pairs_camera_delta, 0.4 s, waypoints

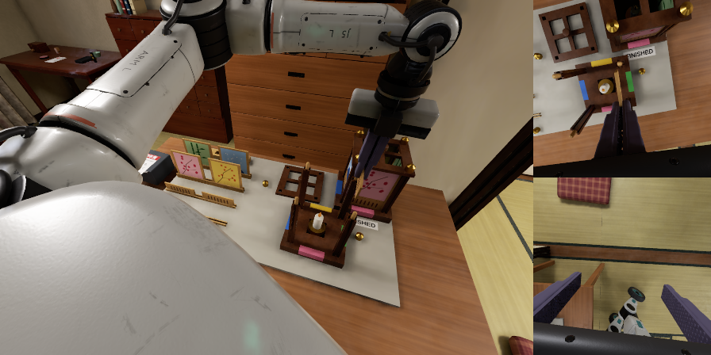R 632 275 -104, 0 71 70, -38 65 -66, 128. L 207 -13 477, 0 68 73, 93 26 -25, 3. Base. Head 46 45. Camera 623, 0 -71 -70

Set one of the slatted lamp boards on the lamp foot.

R: position x=+0 y=+0 z=+0 rotation rx=-0.1 ry=+0.0 rz=-0.1 | L: position x=+9 y=+108 z=+110 rotation rx=-2.2 ry=-1.5 rz=-1.4 grip=-3 | base forward=+0 left=+0 turn_left=+0.0 | head pan=-0.2 tilt=+0.0
